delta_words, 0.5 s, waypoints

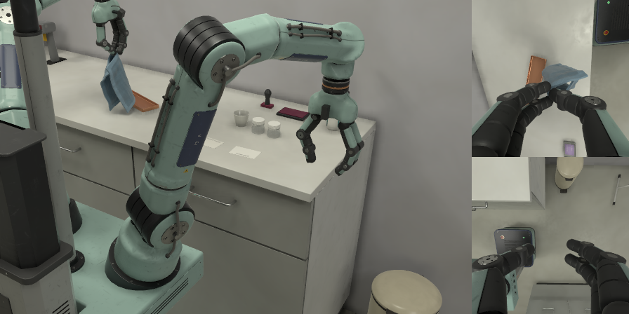R 230 584 1107, 0 100 0, 83 0 -55, 58, tips 0 -41 177, 15 39 178, -15 39 178. L -410 523 1784, 9 99 15, -52 17 -84, 0, tips 0 8 174, 15 -8 177, -15 -6 176. Camera 766, 1 46 89, 100 -2 0

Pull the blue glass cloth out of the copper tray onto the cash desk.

R right 0 open 1t500500500i500500500m500500500 L right 0 tipaway 0t500490496i500509496m500507497
